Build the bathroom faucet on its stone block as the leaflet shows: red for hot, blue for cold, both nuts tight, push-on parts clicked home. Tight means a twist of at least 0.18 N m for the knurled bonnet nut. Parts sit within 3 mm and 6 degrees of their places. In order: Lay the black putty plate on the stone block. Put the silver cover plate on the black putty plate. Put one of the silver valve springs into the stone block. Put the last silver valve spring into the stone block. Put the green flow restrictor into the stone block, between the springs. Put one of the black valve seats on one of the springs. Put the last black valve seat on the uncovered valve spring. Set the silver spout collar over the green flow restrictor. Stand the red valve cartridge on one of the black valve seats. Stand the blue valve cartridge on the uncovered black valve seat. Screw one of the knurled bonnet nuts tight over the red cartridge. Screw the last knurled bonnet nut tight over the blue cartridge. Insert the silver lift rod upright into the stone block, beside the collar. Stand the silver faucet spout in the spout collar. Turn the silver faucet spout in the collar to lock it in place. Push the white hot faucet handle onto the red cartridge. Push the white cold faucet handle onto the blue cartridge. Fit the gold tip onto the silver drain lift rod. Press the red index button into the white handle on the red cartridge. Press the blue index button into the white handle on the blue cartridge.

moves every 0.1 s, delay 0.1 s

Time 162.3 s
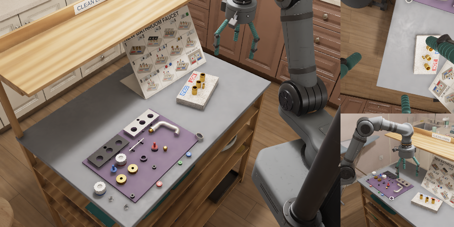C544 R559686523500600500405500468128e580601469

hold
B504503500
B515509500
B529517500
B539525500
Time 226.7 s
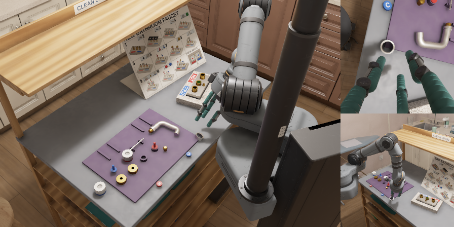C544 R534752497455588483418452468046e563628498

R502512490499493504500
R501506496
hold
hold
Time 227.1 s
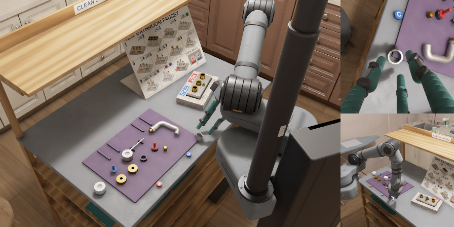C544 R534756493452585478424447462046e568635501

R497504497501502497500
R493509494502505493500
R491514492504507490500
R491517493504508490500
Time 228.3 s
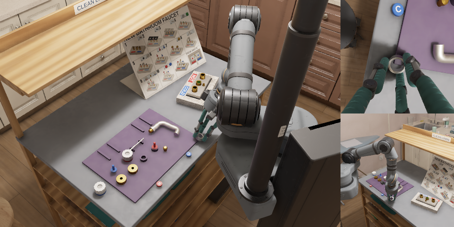C544 R530764489465593489412463470032e556637491

R506484503500501499500
R509473512499505497500
R510467523499508494500
R508468538498511492500
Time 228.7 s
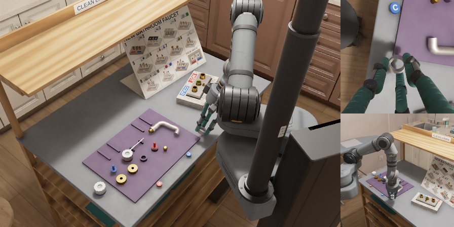C544 R533755493468594491409467474032e556630490

R505472549498512492500e490475512
R503477557498513492500e491484514
R501482561499514491500
R499487563500514491500
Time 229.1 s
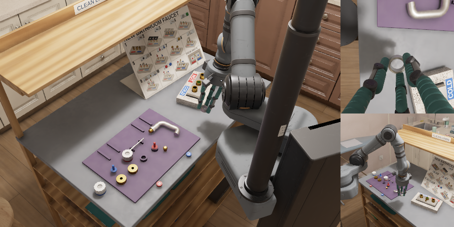C544 R535744514479598493403479492032e552618496

R497490564501514492500
R495494564502514492500
R495497563503514492500
R495500558503513493500
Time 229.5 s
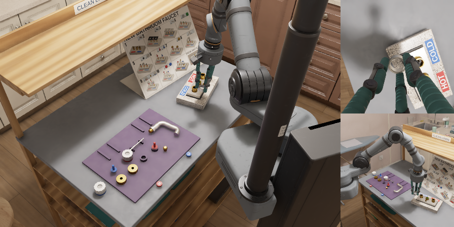C544 R534740545492600497401493515032e548624508

R495503550503511494500
R496506536503508495500
R497508522502505497500
R499506510502503499500
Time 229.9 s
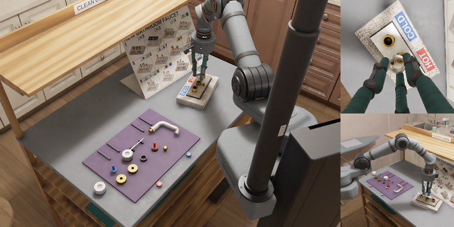C544 R532742561500600499404500526032e545634514

hold
hold
hold
R499508500
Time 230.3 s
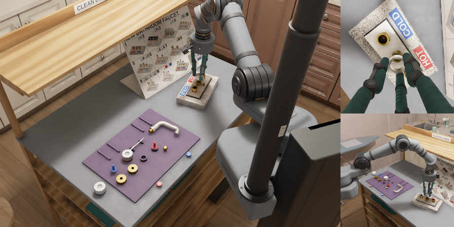C544 R532743562500600501404500528032e545636515

R499515500
R500516500
R500512500
R500510500
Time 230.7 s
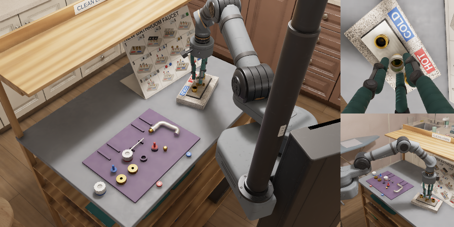C544 R532749562500600500404500528032e544639516

R500508500
R500508500
R500507500
R500504500
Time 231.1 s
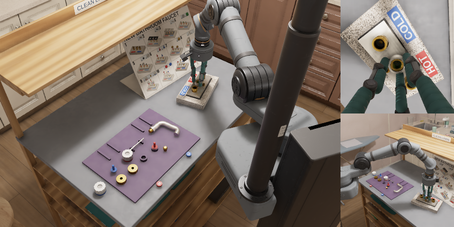C544 R532752562500600500404500528032e544642517

hold
hold
R500501500500500500510
R500501500500500500508
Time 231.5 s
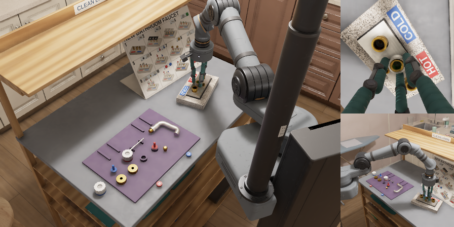C544 R532753562500600501404500528032e544642517

hold
hold
R500496500
R500488499
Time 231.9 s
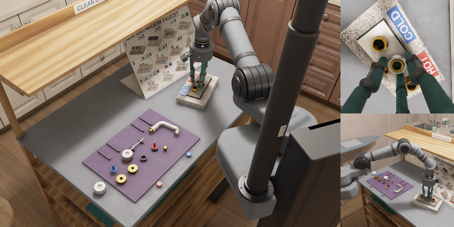C544 R532752562500600501404500528040e544642517

R496481492
R489477479
R481479464
R475484453
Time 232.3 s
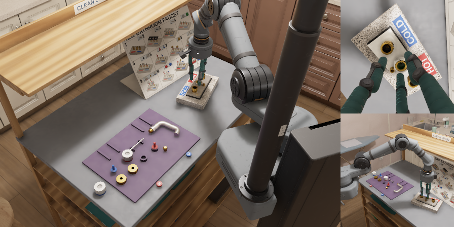C544 R529745556499600501404499528040e543635513

R471489447499500499480
R471492445
R471495445
R471497445
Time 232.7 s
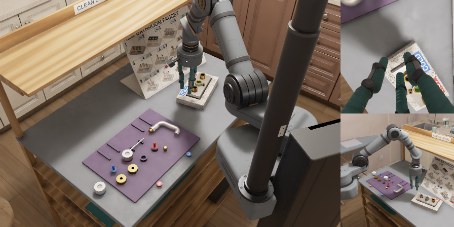C544 R517740534500600501404499528032e533623499

R470499444e474491463
R471501445
R471502444
R471504445
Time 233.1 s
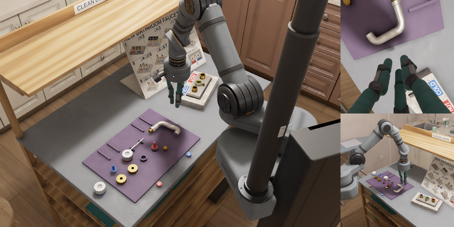C544 R504740510500600501404500528020e522617483

R471506446
R471508446
R473510449
R477512456
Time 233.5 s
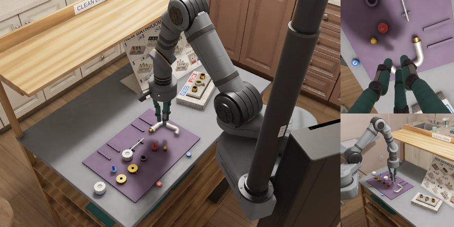C544 R491743486500600501404500528020e511616468

R483513467
R490513481
R495510491
hold
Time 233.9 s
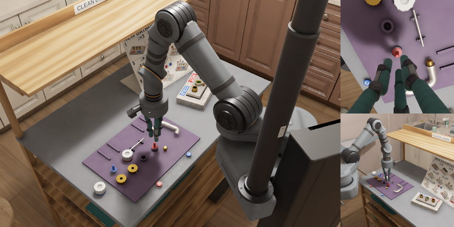C544 R485748474500600500404500528020e503619459

hold
hold
hold
R500507500
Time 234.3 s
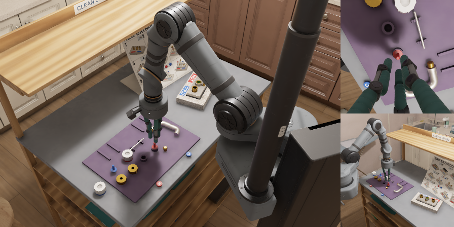C544 R485749473500600500404500528020e502620459

R499515500
R499522501
R499524501
R499519500
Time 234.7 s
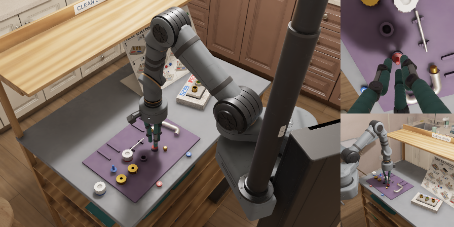C544 R484757474500600500404500528020e498627462

R500512500500500500480
R500506500
hold
hold
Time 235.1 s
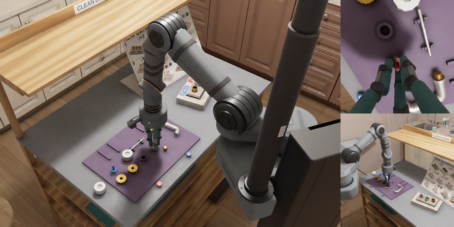C544 R484761474500600500404500528009e497630464

R500500500
hold
hold
R500492500
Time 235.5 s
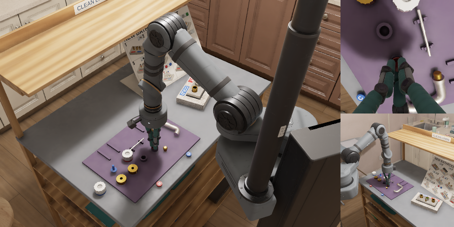C544 R484761474500600500404500528007e497630464

R501483501
R505472509
R511466519
R519468534
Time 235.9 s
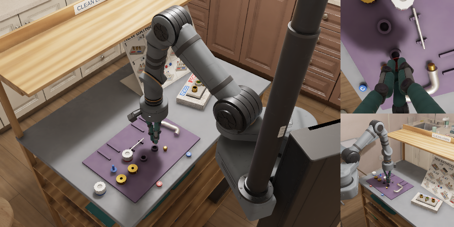C544 R485752476500600500404500528007e500624462

R525474546
R528480554
R529484556
R529488555
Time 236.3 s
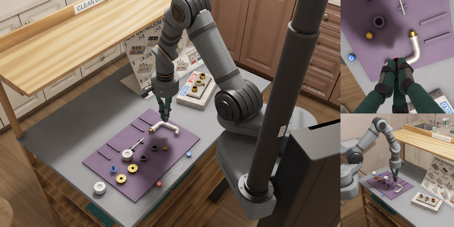C544 R498740499500600499404500528007e516616475

R529490555
R529492556
R529494556
R529495556
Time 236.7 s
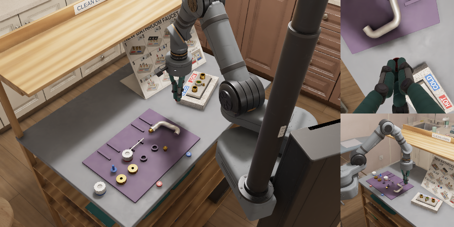C544 R510736523500600499404501528007e527618489

R529496556501500501500
R530498556
R530499556
R529500557
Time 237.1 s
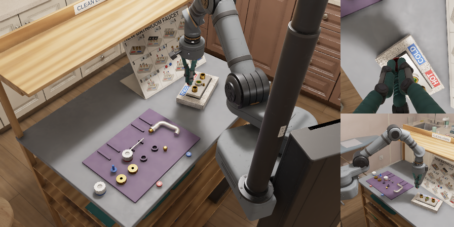C544 R522735544500600499404500528007e536622500

R528502556
R525504550
R522504543
R515505530
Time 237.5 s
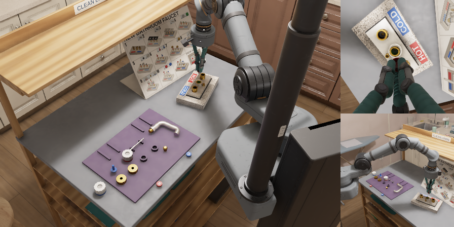C544 R534736567500600499404500528007e546634515

R509507519
R503505509
hold
hold
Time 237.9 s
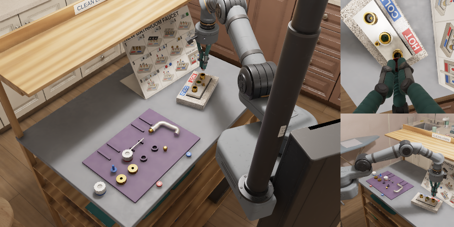C544 R537739574500600500404500528007e551643521

hold
R500507500
R500514501
R500515501
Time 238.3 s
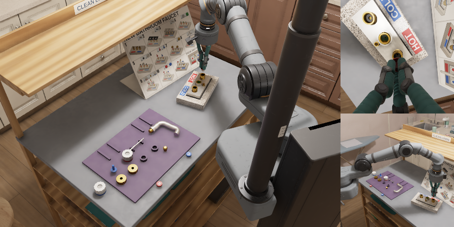C544 R537742574500600500404500528007e550644521

R500513501
R500510500
R500508500
R500507500
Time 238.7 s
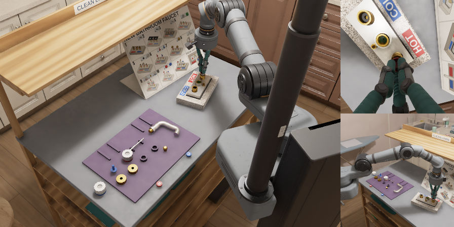C544 R537746574500600500404500528007e550647522

R500507500
R500505500
hold
hold
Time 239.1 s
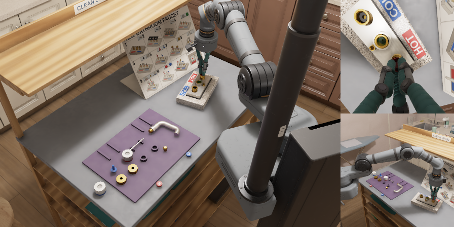C544 R537748574500600500404500528007e550649522

R500499500500500500510
R500500500500500500507
R500500500
hold
R500498500
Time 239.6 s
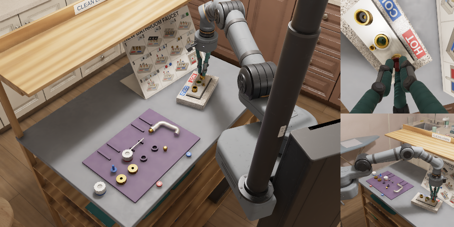C544 R537748574500600500404500528014e550648522

R500492500
R499484498
R492477489
R484473477
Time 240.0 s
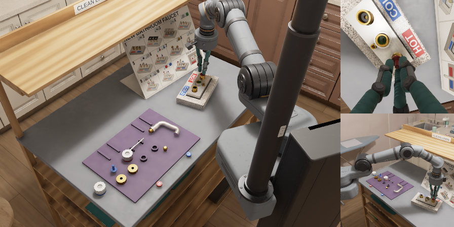C544 R537743573500600500404500528014e549643520

R474478463
R467486453500500499506
R463493448
R463495447
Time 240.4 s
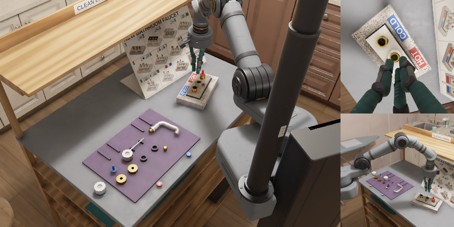C544 R525735557500600501404499528016e539627507

R464497447e471482465
R464498447
R463500447
R463500448
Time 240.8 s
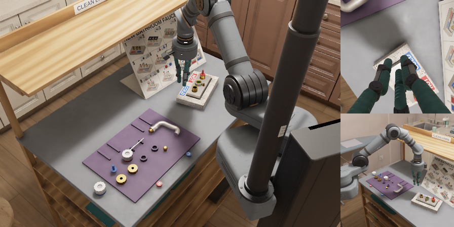C544 R509734534500600501404499528020e527620492

R464501448
R464502447
R464502447
R464503448499500500500
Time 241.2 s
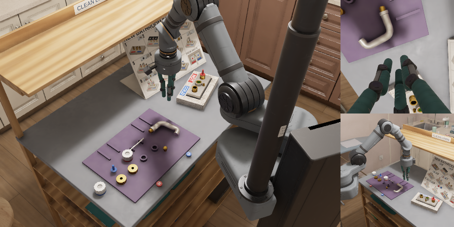C544 R495735514500600501404500528020e518617481

R463504449
R463504448
R463505448
R464506448
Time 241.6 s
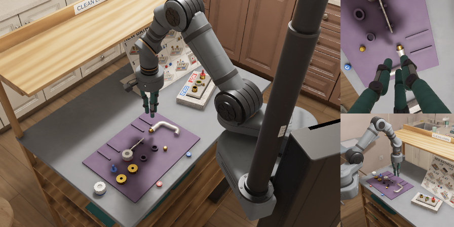C544 R477736489500600501404500528020e504617462

R464507448
R464508448
R464510448
R465512450
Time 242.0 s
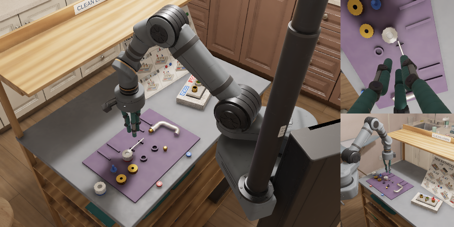C544 R461740466500600501404500528020e493621447

R468514456
R474516463
R483516476
R490513488
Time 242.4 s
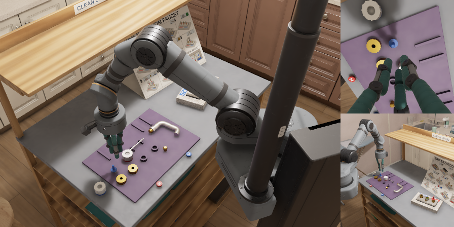C544 R450745449501600501404500528020e487627438

R496507496
R499502499
hold
hold
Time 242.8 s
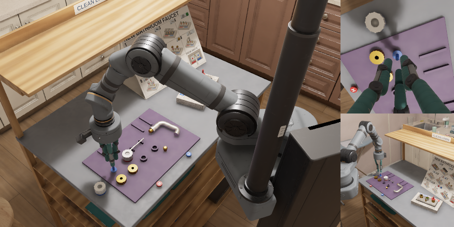C544 R447749446500600500404500528020e484630436

R500507501
R500515501
R500522500
R500524500
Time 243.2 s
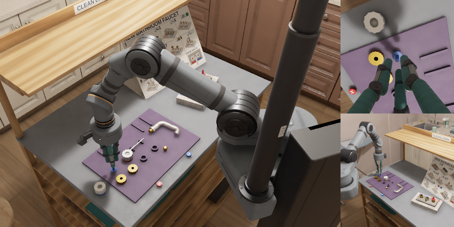C544 R447753446500600500404500528020e482634436

R500519500
R500512500500500500480
R500506500
hold
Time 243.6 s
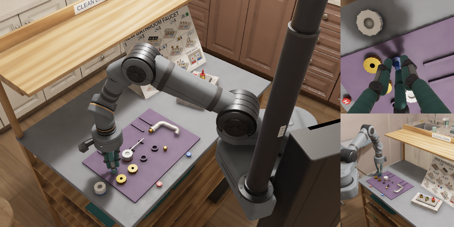C544 R447760446500600500404500528016e480639437

R500501501
hold
hold
R500492500
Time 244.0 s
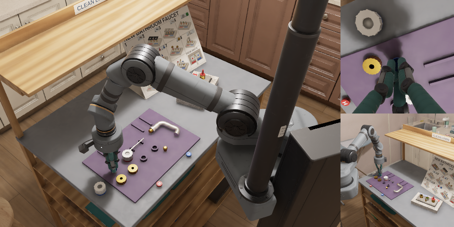C544 R447761446500600500404500528007e480639437

R501482502
R508472509
R516467520
R526468534
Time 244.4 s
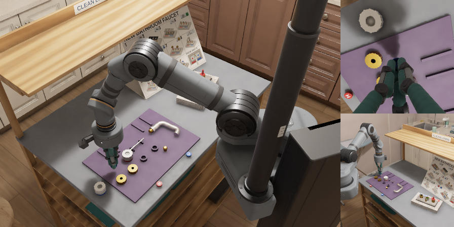C544 R449752449500600501404499528007e485629439

R533475544
R537481549
R538485550
R539488551e526489532
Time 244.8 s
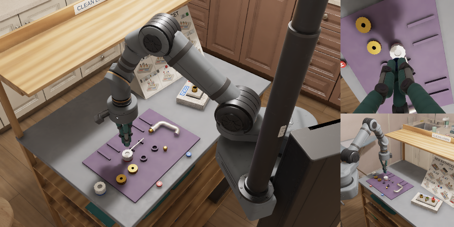C544 R461742465499600500404499528007e494621449

R539491551
R539492551
R539494552
R540495552500500500500
